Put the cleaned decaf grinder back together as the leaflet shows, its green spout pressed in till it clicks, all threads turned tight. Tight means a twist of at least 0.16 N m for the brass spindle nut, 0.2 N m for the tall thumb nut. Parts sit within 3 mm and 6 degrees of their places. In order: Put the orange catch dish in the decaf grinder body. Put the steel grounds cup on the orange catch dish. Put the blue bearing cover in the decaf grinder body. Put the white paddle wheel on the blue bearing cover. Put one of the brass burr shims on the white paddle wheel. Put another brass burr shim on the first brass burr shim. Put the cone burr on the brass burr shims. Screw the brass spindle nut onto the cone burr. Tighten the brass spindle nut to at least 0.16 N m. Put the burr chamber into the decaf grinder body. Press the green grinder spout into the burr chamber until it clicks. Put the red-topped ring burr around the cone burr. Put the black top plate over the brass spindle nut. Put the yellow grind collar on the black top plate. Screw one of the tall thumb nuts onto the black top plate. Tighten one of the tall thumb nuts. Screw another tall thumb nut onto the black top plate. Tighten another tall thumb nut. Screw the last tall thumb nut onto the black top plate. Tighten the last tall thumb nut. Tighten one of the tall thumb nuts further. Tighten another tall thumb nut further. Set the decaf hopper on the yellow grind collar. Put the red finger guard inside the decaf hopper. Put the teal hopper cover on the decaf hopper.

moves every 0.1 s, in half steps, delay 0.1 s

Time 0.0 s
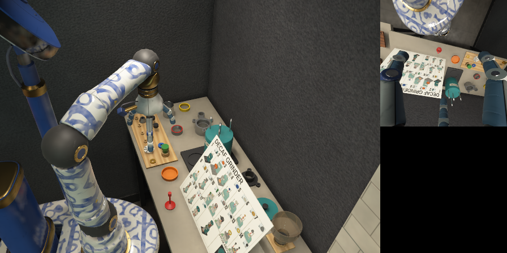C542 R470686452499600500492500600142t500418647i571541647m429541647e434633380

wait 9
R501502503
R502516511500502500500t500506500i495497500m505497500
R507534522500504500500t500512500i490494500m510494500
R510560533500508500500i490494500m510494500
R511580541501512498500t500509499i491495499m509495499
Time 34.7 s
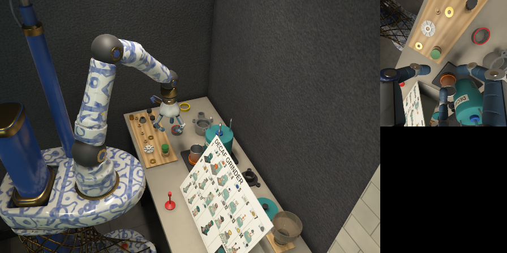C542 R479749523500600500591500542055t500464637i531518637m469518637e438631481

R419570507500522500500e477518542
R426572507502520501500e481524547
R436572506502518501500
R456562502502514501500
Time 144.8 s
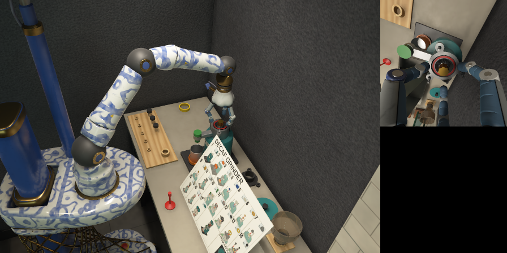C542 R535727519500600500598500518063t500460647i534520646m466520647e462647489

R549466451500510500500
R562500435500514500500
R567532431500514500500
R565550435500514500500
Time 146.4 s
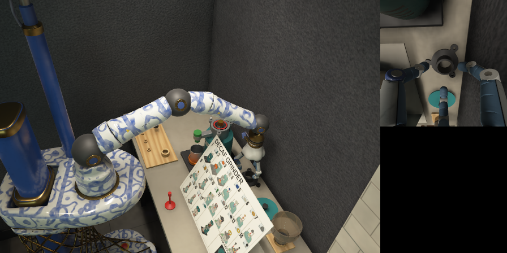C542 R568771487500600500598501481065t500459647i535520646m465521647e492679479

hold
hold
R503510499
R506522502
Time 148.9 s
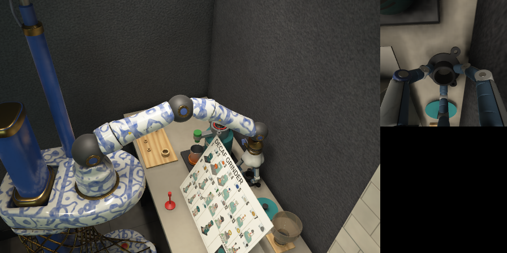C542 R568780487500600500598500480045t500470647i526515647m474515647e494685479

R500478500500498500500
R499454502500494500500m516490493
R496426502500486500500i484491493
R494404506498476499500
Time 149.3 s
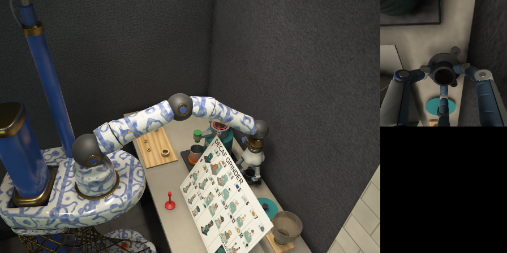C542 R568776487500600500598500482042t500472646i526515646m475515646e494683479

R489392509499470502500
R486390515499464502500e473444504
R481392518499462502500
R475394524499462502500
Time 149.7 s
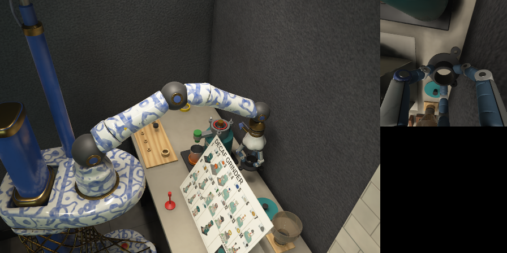C542 R566755489500600500600500503042t500471646i526515646m475515646e489670479

R471398529499462502500
R465402535500462500500
R459406540500462500500
R453412546499462502500
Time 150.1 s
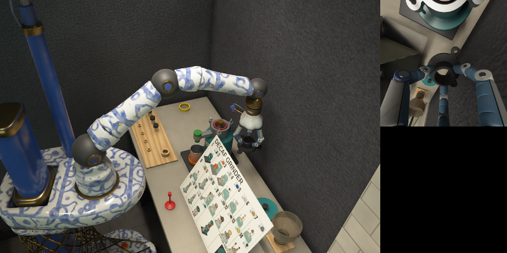C542 R560733495501600500595499531042t500471646i526515646m475515646e481658479

R449420552499462502500
R443428558501462503500
R434446564501462503500
R432470568499464502500
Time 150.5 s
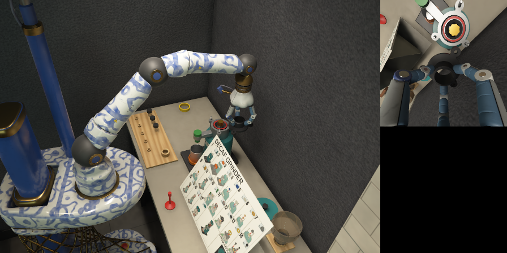C542 R551718504501600500584499554042t500471646i526515646m475515646e472649481

R439506560500468500500i484492494
R453538546500472500500
R474552526501482503500
R491548511501490503500
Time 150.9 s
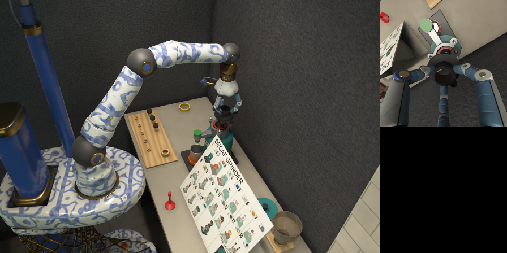C542 R536716518501600500567500575042t500472646i525515646m475515646e464643483

R499530502
R498510499500500500500
hold
hold
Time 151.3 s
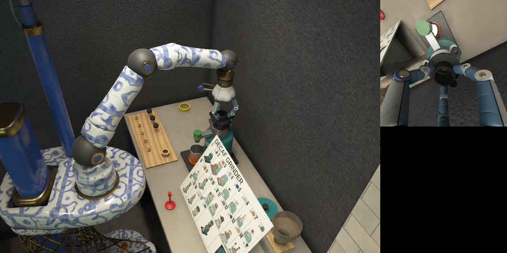C542 R535723519500600500563500577042t500472646i525515646m475515646e464644484

hold
R501504498
R499508497
R498510499
R500510500e496504507
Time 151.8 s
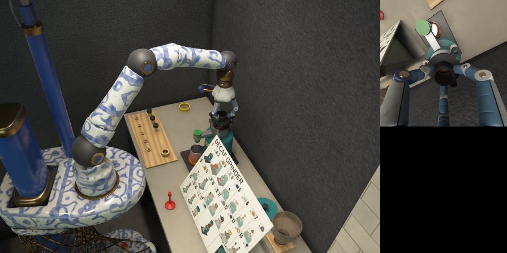C542 R535724519500600500563500577042t500472646i525515646m475515646e464644484

R500512500
R500512500
R500510500
R500510500
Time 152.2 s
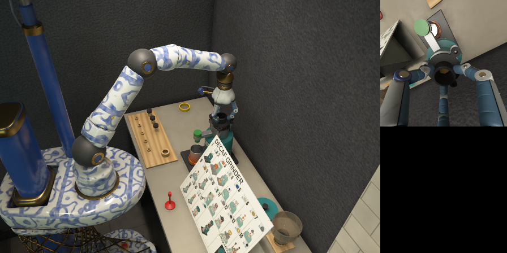C542 R535726519500600500564500577042t500472646i525515646m475515646e464645486

R500510500
R498510499
R498510499
R500508500
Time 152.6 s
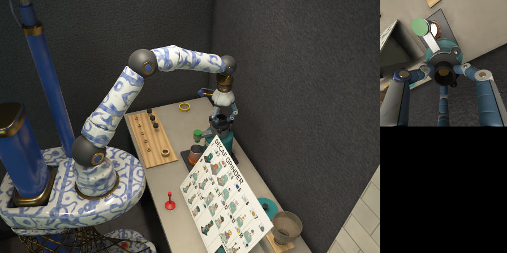C542 R535729519500600500564500577042t500472646i525515646m475515646e464646486

R500506500
hold
hold
hold
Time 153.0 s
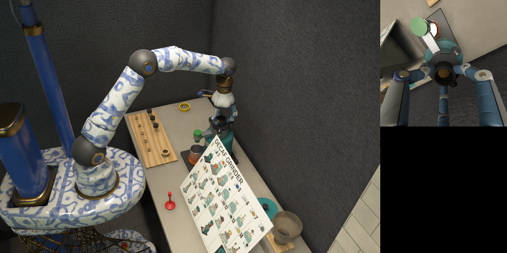C542 R535730519500600500563500577042t500472646i525515646m475515646e465646486

R500498500t500507497i492496497m508495497
R500496500t500501500i499500500m501500500
R500494500t500499500i501500500m499500500
R500490500t500498500i501501500m499501500
R498480499t500498500i502501500m499501500
R498470499t500497500i502501500m498501500
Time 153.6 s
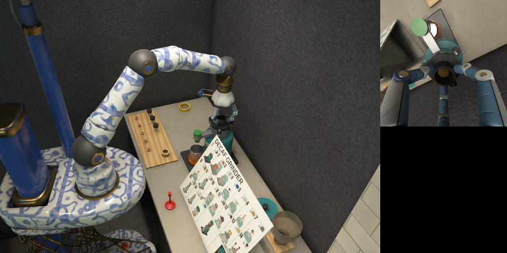C542 R535729519500600500563500577046t500470647i527516646m473516647e464646486

R500460500t500491500i507504500m493504500
R500458500t500487500i511506500m489506500
R500472500m490505500
hold
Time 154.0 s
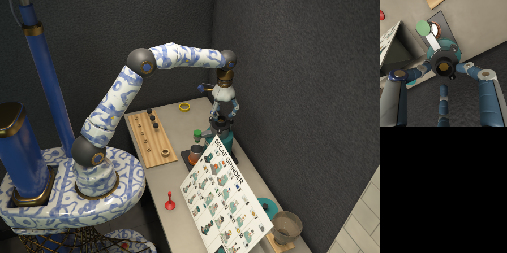C542 R535722519500600500563500577060t500461647i533519646m468519647e463644485

hold
Rt500499500
hold
B499504500
B496511500
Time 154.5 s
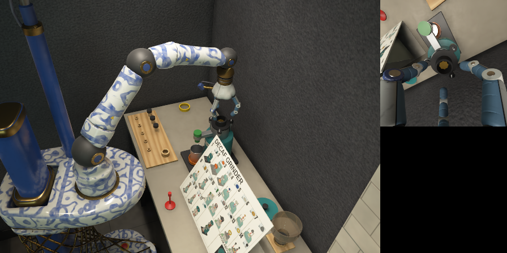C542 R535720519500600500563500577073t500455647i539522646m462522647e463644484

B493520500
B491527500
B489532500
B488536500
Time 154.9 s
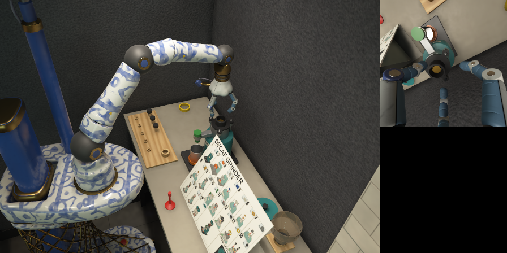C542 R532720526500600500563500577073t500455647i539522646m462522647e460644492

B487538500
B487537500
B488534500
B490530500
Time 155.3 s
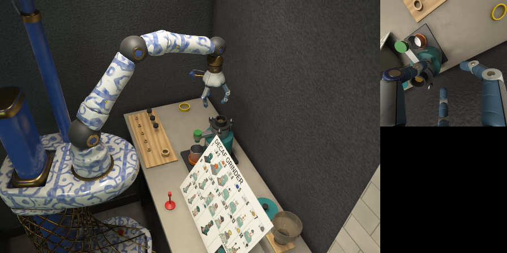C542 R526720542500600500563500577073t500455647i539522646m462522647e454644507

B492525500
B494518500
B497509500
hold
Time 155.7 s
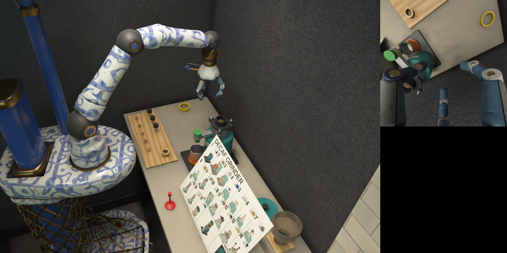C542 R521720552500600500563500577073t500455647i539522646m462522647e449644517

hold
hold
hold
R494492513500498500500
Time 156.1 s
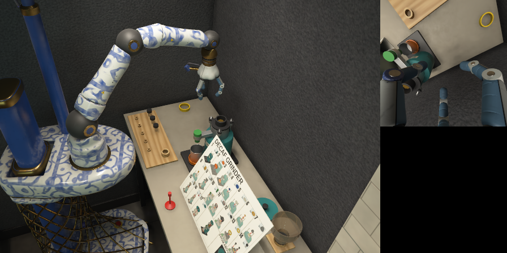C542 R521720552500600500563500577073t500455647i539522646m462522647e449644518

R487488527500494500500
R477508550500488500500
R469534568500484500500
R467554576500482500500
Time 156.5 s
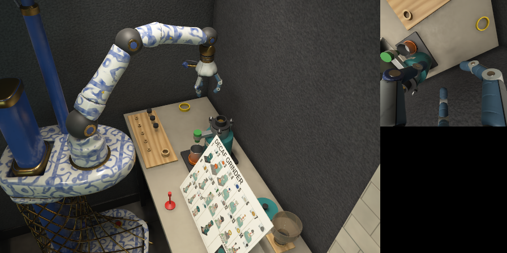C542 R518720558500600500560500580073t500455647i539523646m462522647e448645520

R464562580500482500500
R465568575500482500500
R466570573500482500500
R467572572503480499500
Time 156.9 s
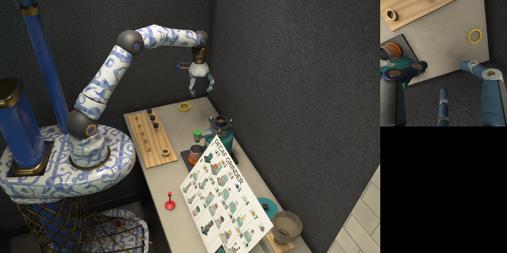C542 R511732574500600499549501587073t500455647i539522646m462522647e448651528

R467574572503480499500
R468574570500482500500
R468576567500482500500
R470580564501480498500
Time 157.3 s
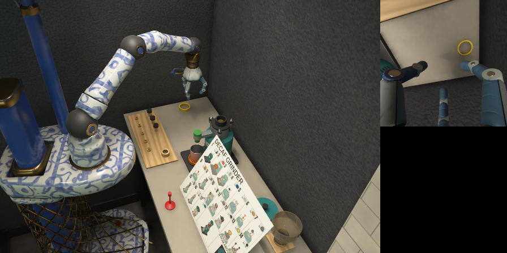C542 R504748590500600499536501593073t500455647i539522646m462522647e449661537

R471580562503480499500
R473582556502482501500
R478578548502484501500
R484566535501486498500
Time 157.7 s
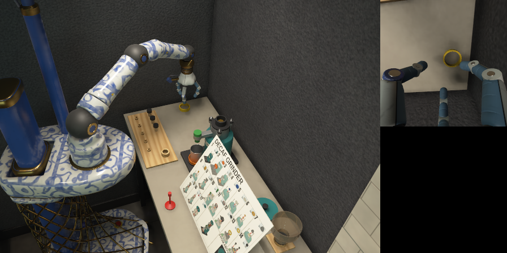C542 R498765603499600499523501597073t500455647i539522646m462522647e449675545

R491550521501492498500
R497528508
hold
R500498500
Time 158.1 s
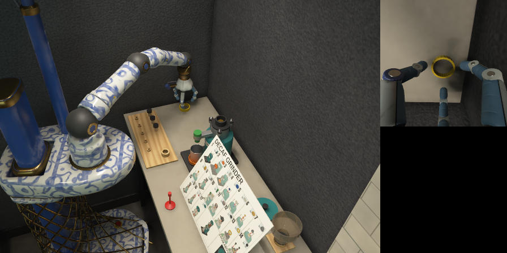C542 R496776608500600499517501599073t500455647i539522646m462522647e449685548

hold
R500500500500498500500
R501510498
R504522498
